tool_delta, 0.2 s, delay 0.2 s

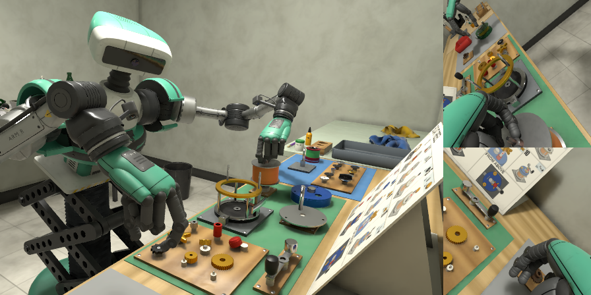R -90 253 434, 0 100 0, 96 0 -28, 38, tips 15 20 125, 24 74 125, 6 73 125, -10 40 66, -22 39 59. L 145 275 898, 0 100 0, 52 0 85, 1, tips 16 -35 106, 20 -57 109, 6 -44 65, -10 -41 58, -21 -40 52. Base. Camera 356, 1 25 97, 100 -5 0

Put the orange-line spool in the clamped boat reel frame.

R500500500500500500501t500500500i500500500m500500500r500500499l500500500 L500500493500500500499t504484491i502516489m500499498r500499499l500499499 B500500500
